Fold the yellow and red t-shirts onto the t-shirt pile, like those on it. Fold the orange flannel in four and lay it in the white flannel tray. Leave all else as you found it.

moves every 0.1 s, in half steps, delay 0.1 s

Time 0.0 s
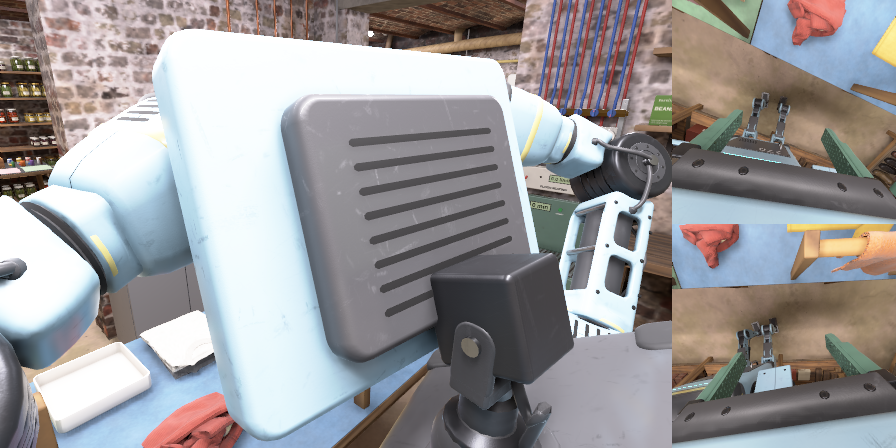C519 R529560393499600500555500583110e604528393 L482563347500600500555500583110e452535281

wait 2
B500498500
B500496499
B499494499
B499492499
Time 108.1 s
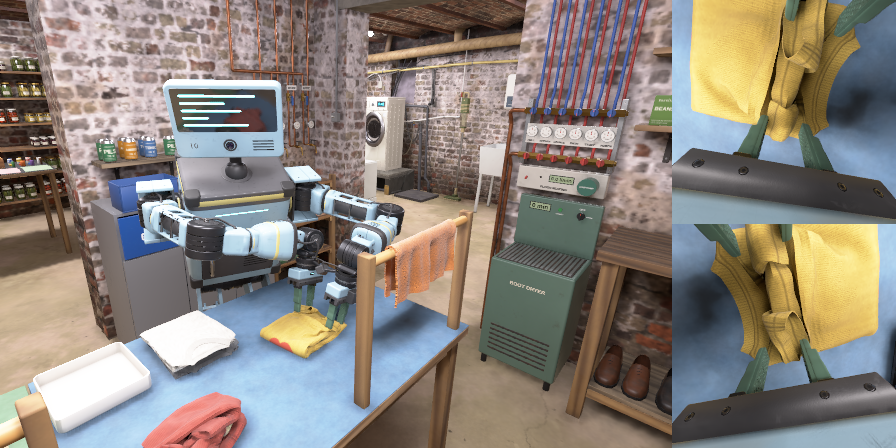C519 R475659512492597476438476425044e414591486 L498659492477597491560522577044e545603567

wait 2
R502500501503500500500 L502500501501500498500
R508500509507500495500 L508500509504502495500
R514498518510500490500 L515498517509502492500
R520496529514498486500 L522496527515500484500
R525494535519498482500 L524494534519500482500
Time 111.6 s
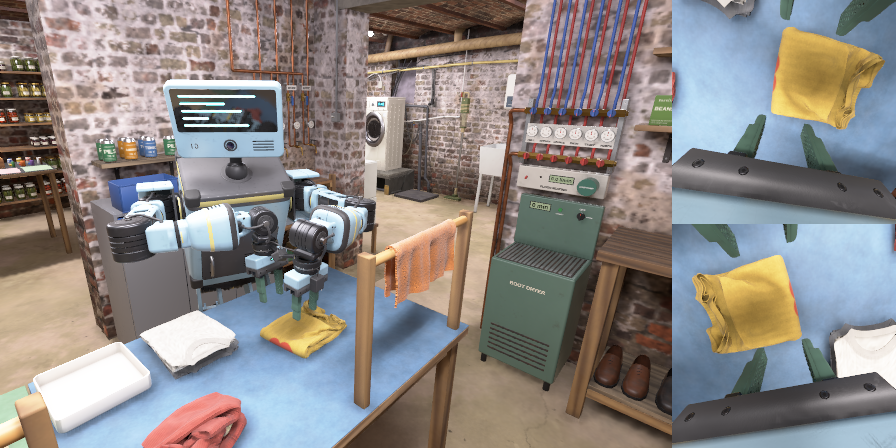C519 R455636487509599494437501422050e377585466 L478635468494599508563497577050e516588532

R486552489510496490500 L488552498510498490500
R489552491512496489497 L490552500512498489500e466514481
R492554494512496489500 L493554502513498487500
R494554495512496489500 L496554502513498487500
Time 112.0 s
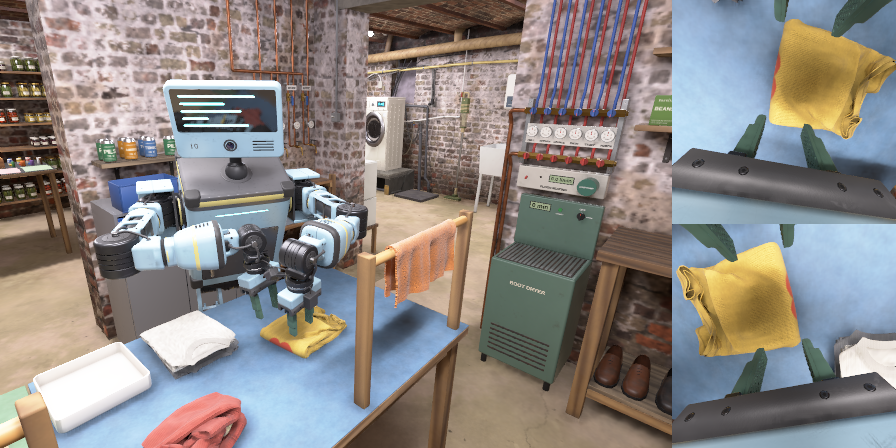C519 R453647485516599502440512421049e369594464 L476646468501599516561487578050e510592528

R497554498507498491500 L499556502507500491500
R500552500 L500552500
R502544501e502516501 L502544501
R502530501 L499532502
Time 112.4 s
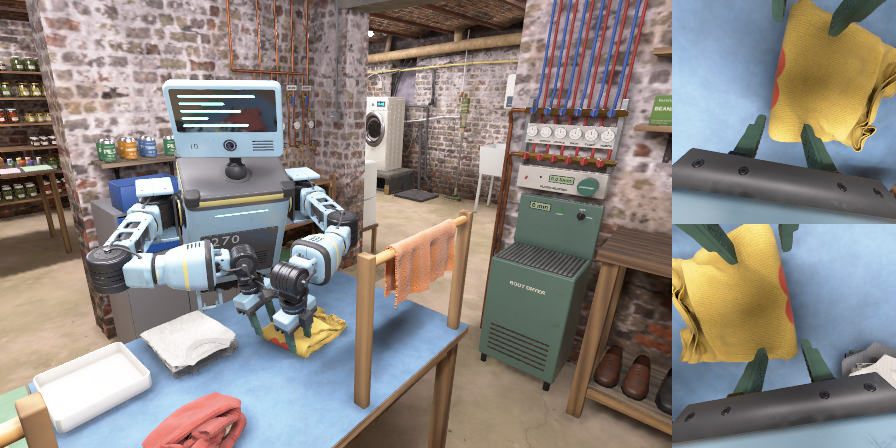C519 R452659484522597508442520421047e364603464 L476658468507597522560478577050e504598525

R500516500 L497516500
L498502499
hold
hold
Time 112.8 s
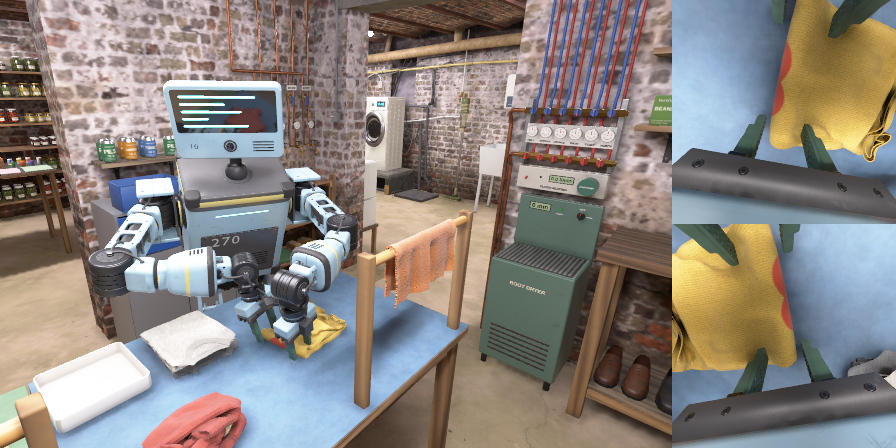C519 R452663484522597508442519421047e364604464 L475662468507597522560478577050e504601525

R500502500 L500502500
R500504500
R500504500
hold
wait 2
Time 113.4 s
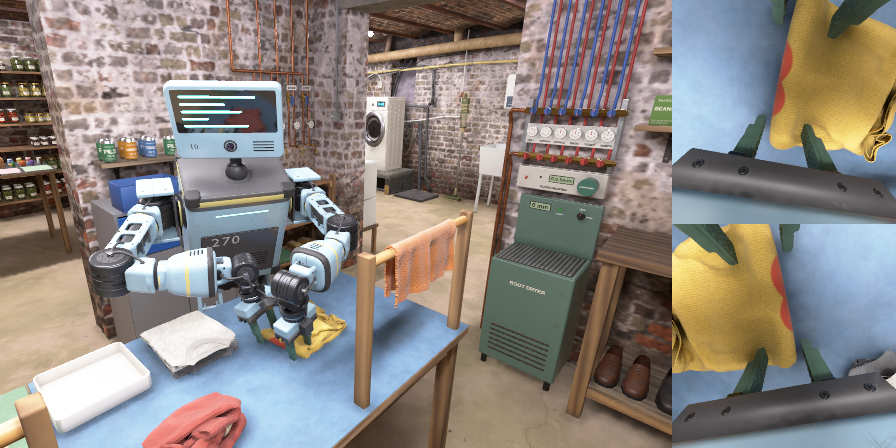C519 R452664484522597508442519421047e364604464 L475663468507597522560478577050e504601525

hold
R500502500 L500502500
hold
hold
R500502500
hold
hold
hold
L501502498
hold
L500502500
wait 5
R500502500500500500496 L500502500500500500496
hold
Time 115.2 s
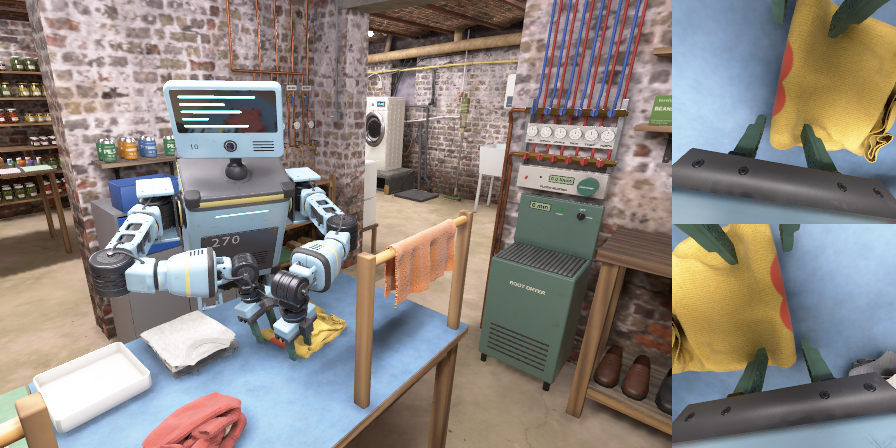C519 R452664484522597508442519421047e364604464 L475663468507597522560478577049e504601525

L500500500500500500497
R500500500
R500500500500500500496 L500500500500500500496
hold
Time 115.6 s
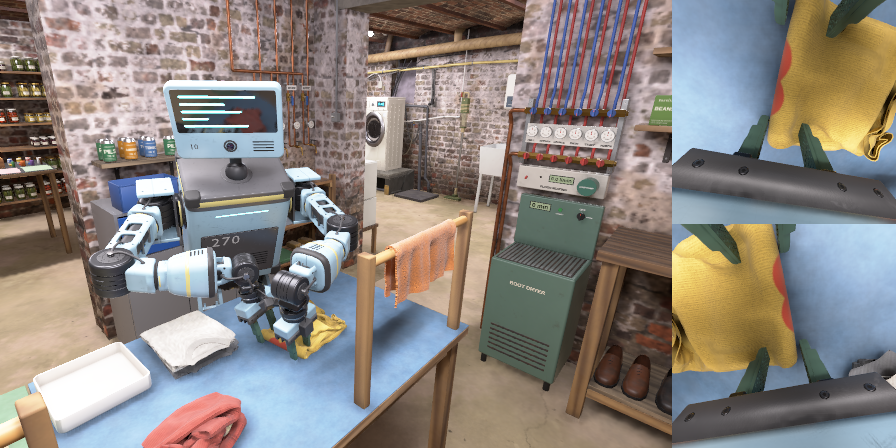C519 R452664484522597508442519421039e365604464 L475663468507597522560478577039e504601525

R498500499500500500497 L500500500500500500497
hold
hold
hold
R500500500500500500496 L501500498500500500496
